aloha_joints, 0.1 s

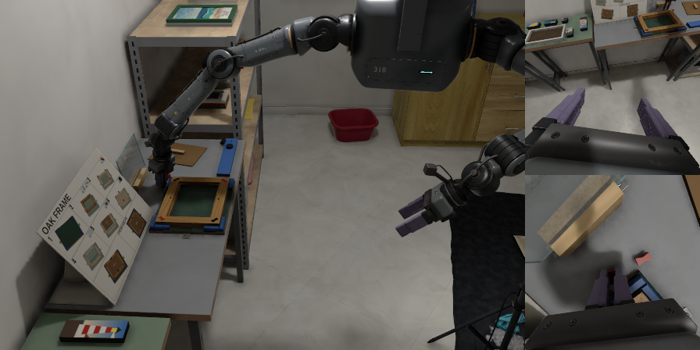R joints 13 76 -78 41 -29 18 4, 117 -835 10, -8 -20 -98, -92 39 0, 12. L joints 77 40 -92 96 -38 13 -136, 522 17 271, 6 -74 -67, -97 11 -22, 94. Torso joints 607. Base. Camera 1530 -115 1061, -81 -19 -56, -21 98 -2
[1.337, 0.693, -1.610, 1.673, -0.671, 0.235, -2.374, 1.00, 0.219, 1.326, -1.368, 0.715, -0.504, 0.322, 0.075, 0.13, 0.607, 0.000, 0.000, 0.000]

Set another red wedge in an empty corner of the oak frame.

[1.337, 0.692, -1.610, 1.672, -0.671, 0.234, -2.374, 1.00, 0.203, 1.412, -1.349, 0.838, -0.507, 0.291, 0.094, 0.00, 0.607, 0.000, 0.000, 0.000]
